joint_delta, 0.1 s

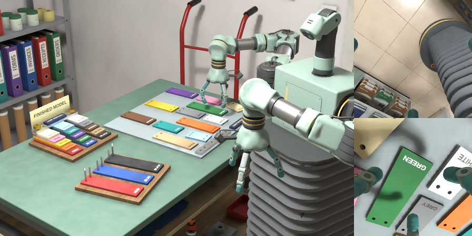R joints 87 146 -88 124 -119 105 102, 13 -574 907, 4 2 -100, 92 39 5, 86, tips 0 -51 147, 44 26 147, -44 25 147. L joints 108 36 -85 111 -113 123 -56, 427 149 1050, 0 0 -100, 0 -100 0, 142, tips 0 82 147, 71 -41 147, -71 -41 147. Torso joints 308. Base. Camera 1285 1148 1840, -48 -77 -43, -85 53 -1

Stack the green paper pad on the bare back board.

R496470499460502497492498t500501500i499499500m501499500 L500499500499500500500500 B500500500
